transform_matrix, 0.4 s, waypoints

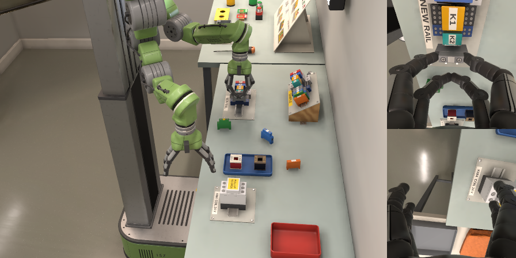R 241 -493 145, 0 0 -100, 98 19 0, 126, tips 18 -74 147, 18 74 147, -18 74 147, -18 -74 147. L 357 10 87, -2 -14 -99, 100 2 -2, 36, tips 19 24 146, 18 -28 147, -18 -5 145, -18 5 146. Base. Camera 487 -1551 1142, -16 77 -62, 99 15 -7
right matrix: -0.189 0.982 -0.002 0.241 0.982 0.189 0.002 -0.493 0.003 -0.001 -1.000 0.145; gripper: 0.126; thumb: 0.018 -0.074 0.147; index: 0.018 0.074 0.147; middle: -0.018 0.074 0.147; ring: -0.018 -0.074 0.147
left matrix: -0.020 1.000 -0.016 0.357 0.991 0.018 -0.135 0.010 -0.135 -0.018 -0.991 0.087; gripper: 0.036; thumb: 0.019 0.024 0.146; index: 0.018 -0.028 0.147; middle: -0.018 -0.005 0.145; ring: -0.018 0.005 0.146
base: 0.000 0.000 0.000

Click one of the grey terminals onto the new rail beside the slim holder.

right matrix: -0.190 0.982 -0.002 0.241 0.982 0.190 0.003 -0.493 0.003 -0.001 -1.000 0.145
left matrix: -0.020 1.000 -0.014 0.357 0.990 0.018 -0.137 0.010 -0.136 -0.016 -0.991 0.084; gripper: 0.021; thumb: 0.019 -0.006 0.132; index: 0.018 0.018 0.123; middle: -0.018 0.033 0.116; ring: -0.018 -0.033 0.116
